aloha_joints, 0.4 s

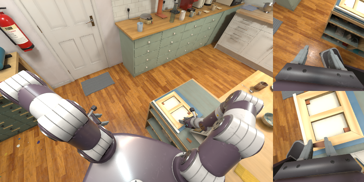R joints 30 47 40 96 117 31 -5, 408 -267 102, 39 31 -87, 62 -79 0, 39. L joints 71 19 47 125 97 35 -22, 234 306 213, 50 -28 -82, -50 -87 -1, 66. Torso joints 884. Base. Camera 13 17 930, 57 14 -81, 23 -97 0
[1.241, 0.340, 0.822, 2.190, 1.694, 0.606, -0.382, 0.70, 0.519, 0.823, 0.700, 1.669, 2.037, 0.547, -0.092, 0.41, 0.884, 0.000, 0.000, 0.000]

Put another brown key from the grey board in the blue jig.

[1.243, 0.341, 0.822, 2.190, 1.693, 0.606, -0.383, 0.70, 0.472, 1.002, 0.578, 1.532, 1.860, 0.518, 0.042, 0.31, 0.884, 0.000, 0.000, 0.000]
